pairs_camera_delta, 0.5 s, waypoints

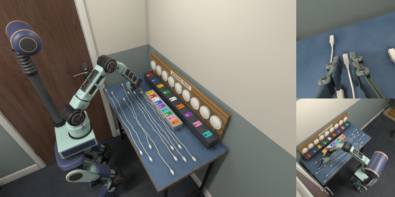R -180 -116 1624, -34 3 94, 89 -32 33, 18. Base. Camera 1024, -4 -75 -66

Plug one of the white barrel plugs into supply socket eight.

position x=-7 y=+8 z=+21 rotation rx=+0.0 ry=+0.1 rz=+0.0 | base forward=+0 left=+0 turn_left=+0.0
